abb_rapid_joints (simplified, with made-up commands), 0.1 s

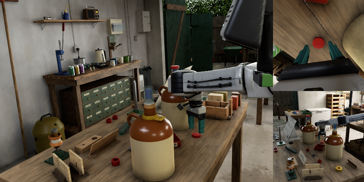R joints 35 81 103 56 -90 -75 47, 572 -555 44, 0 0 -100, 66 -75 0, 65. Torso joints 380. Base. Camera 564 640 551, 24 -94 -24, -97 -23 -8
MoveAbsJ [34.8,81.1,102.7,56.0,-89.9,-74.6,46.6], v10, fine, tool0;
g_MoveTo 64.7;
Set_torso [380.0];
Set_base [0.0,0.0,0.0];

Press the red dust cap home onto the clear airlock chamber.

MoveAbsJ [34.7,81.1,102.6,55.9,-89.8,-74.5,46.7], v10, fine, tool0;
Set_base [0.1,0.0,0.0];
